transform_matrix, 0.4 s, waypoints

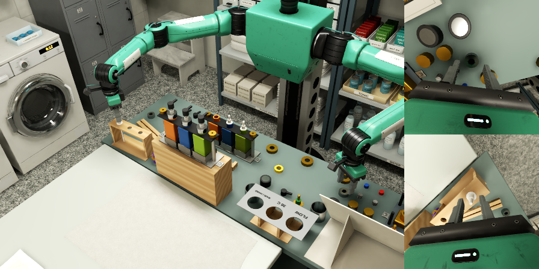R 778 -364 148, 1 1 -100, -49 -87 -1, 34. L 498 521 48, 1 0 -100, -50 -87 0, 52. Base. Camera 1535 810 1162, -56 -52 -65, -64 77 -7
right matrix: 0.869 -0.495 0.008 0.778 -0.495 -0.869 0.007 -0.364 0.003 -0.010 -1.000 0.148; gripper: 0.034
left matrix: 0.866 -0.500 0.006 0.498 -0.500 -0.866 0.000 0.521 0.005 -0.003 -1.000 0.048; gripper: 0.052
base: 0.000 0.000 0.000

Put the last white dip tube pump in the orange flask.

right matrix: 0.872 -0.489 0.002 0.778 -0.489 -0.872 0.003 -0.363 0.001 -0.003 -1.000 0.130
left matrix: 0.865 -0.502 0.009 0.498 -0.502 -0.865 0.004 0.521 0.006 -0.008 -1.000 0.048
